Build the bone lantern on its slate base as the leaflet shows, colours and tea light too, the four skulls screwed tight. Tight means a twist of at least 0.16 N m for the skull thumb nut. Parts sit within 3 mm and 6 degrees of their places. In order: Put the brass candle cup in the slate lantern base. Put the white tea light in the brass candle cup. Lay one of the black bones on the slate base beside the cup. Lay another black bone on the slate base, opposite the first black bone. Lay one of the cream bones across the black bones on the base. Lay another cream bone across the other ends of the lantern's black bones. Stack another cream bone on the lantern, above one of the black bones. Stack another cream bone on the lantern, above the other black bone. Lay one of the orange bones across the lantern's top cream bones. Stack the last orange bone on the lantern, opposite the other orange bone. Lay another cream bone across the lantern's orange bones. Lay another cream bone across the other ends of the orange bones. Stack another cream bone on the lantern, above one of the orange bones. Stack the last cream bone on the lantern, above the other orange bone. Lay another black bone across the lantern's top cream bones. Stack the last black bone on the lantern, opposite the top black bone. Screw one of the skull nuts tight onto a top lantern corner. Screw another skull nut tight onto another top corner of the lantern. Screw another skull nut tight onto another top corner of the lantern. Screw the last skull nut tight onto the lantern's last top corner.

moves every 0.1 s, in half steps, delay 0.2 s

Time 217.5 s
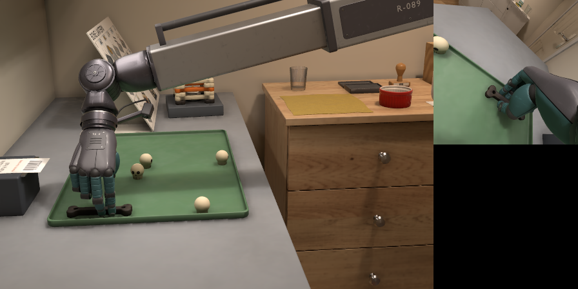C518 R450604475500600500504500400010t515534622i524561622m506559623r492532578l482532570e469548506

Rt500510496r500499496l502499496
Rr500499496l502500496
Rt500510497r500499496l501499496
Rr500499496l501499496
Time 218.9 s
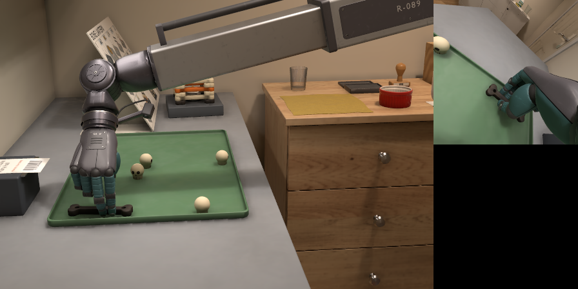C518 R450604475500600500504500400009t516536622i523561622m507558623r492528564l483531556e469548507

R509444540500508502500
R515454566498514500500
R522466596498520500500
R524472620500526500500
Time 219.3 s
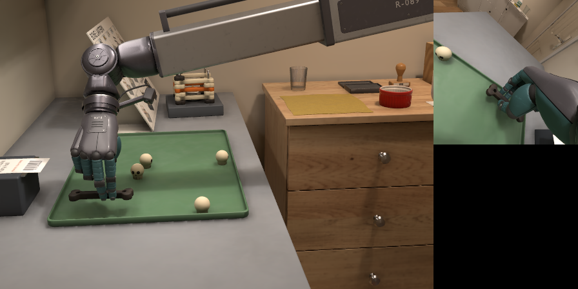C518 R451595481500600500500500400009t516536622i523561622m507559623r492528564l483531556e473539514

R528474632500528500500
R528476632500528498500
R530476635502528498500
R528474636502530498500
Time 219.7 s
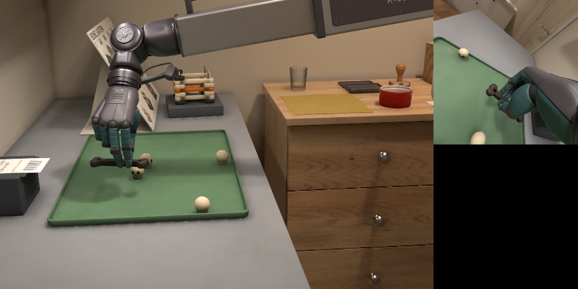C518 R457589509500600499479499402009t516536622i523561622m507559623r492528564l483531556e484534536

R528474636500530500500
R528474636500528500500
R528476632502528500500
R528476634502530498500
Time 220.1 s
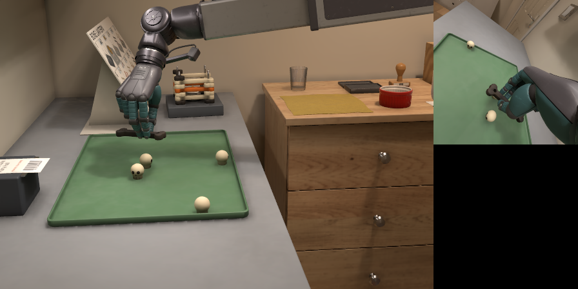C518 R463584533500600499461499408009t516536622i523561622m507559623r492528564l483531556e496529559

R530476633502528498500
R528474636502528500500t498509497r499501498
R528474634500528500500
R528476634500528500500
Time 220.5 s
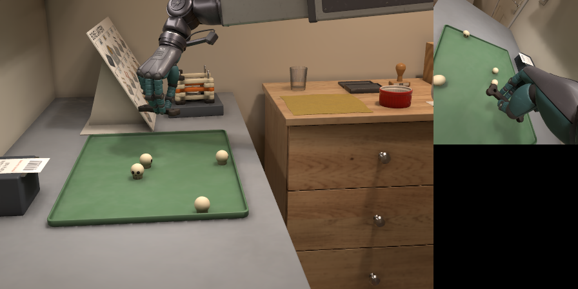C518 R469579561500600499442499418009t516536622i523561622m507559623r492528564l483531556e506524580

R528476632502528498500
R528474634502530498500
R528474632502530500500
R528476636502530500500
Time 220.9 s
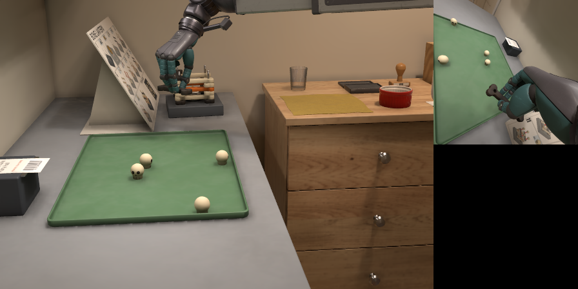C518 R476572593500600499425499434009t515535622i523560622m507559623r492529564l483531556e516520601

R528482636500528500500
R526486634500528500500
R526492634502528498500
R528498634502530498500
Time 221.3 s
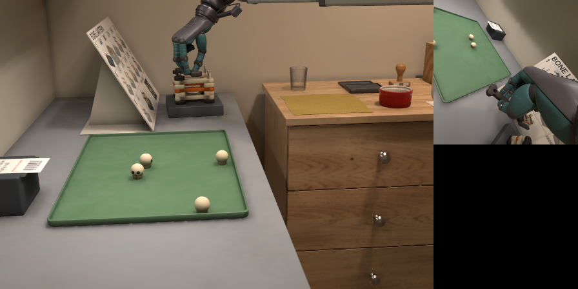C518 R481569618499600499414499449009t515535622i523560622m507559623r492529564l483531556e524517622

R526506624502528500500
R522510612502524500500
R518510588502518500500
R511508562502514500500
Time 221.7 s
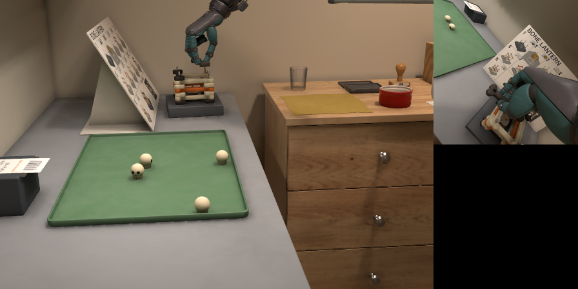C518 R487569644500600499405500468009t515535622i523560622m507559623r492529564l483531556e530517641

R507506532
hold
R498500500500500500500
hold
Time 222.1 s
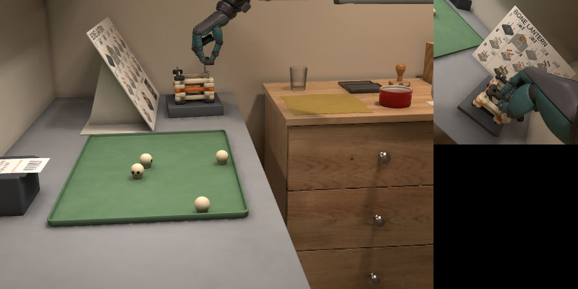C518 R490570656500600499403500476009t515535622i523560622m507559623r492529564l483531556e532518647

hold
R498506496502504500500
R498512492500506500500
R500512494500504500500
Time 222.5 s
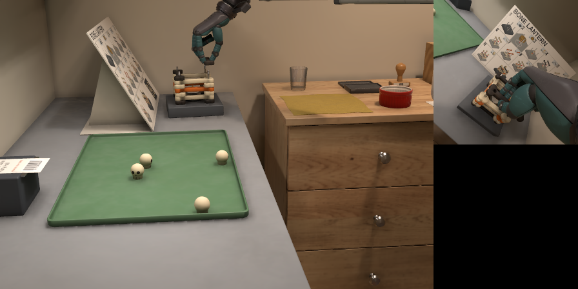C518 R490571655500600500403500477009t515535622i523560622m507559623r492529564l483531556e532518647

R500510498
R498510500
R498510500
R500510500
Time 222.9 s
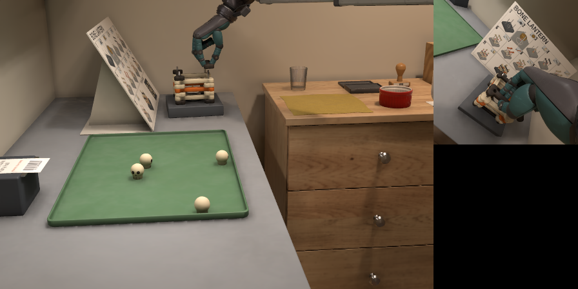C518 R489573655500600500402500479009t515535622i523560622m507559623r492529564l483531556e532520645

R500510500
hold
hold
hold
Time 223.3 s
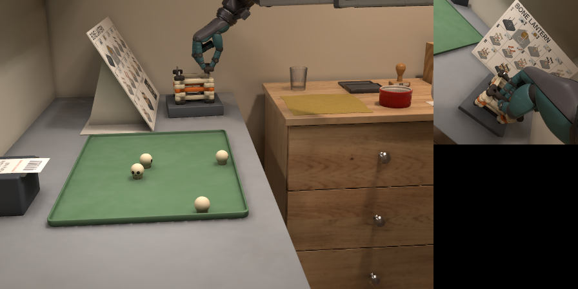C518 R490575655500600500402500479009t515535622i523560622m507559623r492529564l483531556e532522645

hold
hold
R498500498
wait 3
R500502500
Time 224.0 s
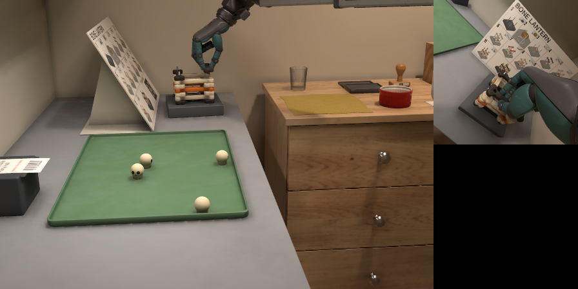C518 R489575654500600500402500479009t515535622i523560622m507559623r492529564l483531556e532522645

R502506500
R502510500
R500514500
R500514502
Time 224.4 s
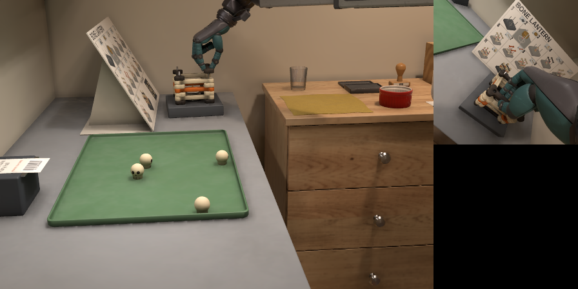C518 R490576654500600500402500479009t515535622i523560622m507559623r492529564l483531556e533523645

R500514502t500507498m499494498r500500499
R500516500t500502499i500499500m500498499r500500499
R500516500t500499500i500501500m500501500r499500500
Rr499500500
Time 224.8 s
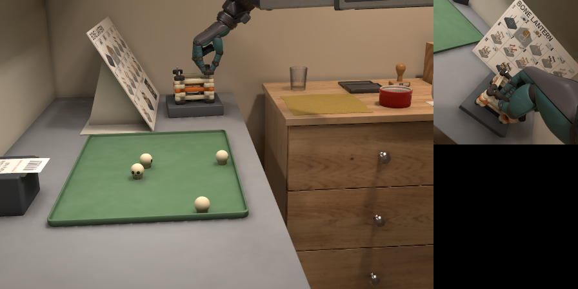C518 R490578654499600500402499479010t514535622i523561622m507559624r492529564l483531556e532525645

Rt500499500i500501500m500501500r500500499
Rt500499500i500501500m500501500r500500499
Rt500496500i500504500m500503500r500500501l500500501
Rt500496500i500504500m500504500
Rt500496500i500505500m500506499r500501506l500499504
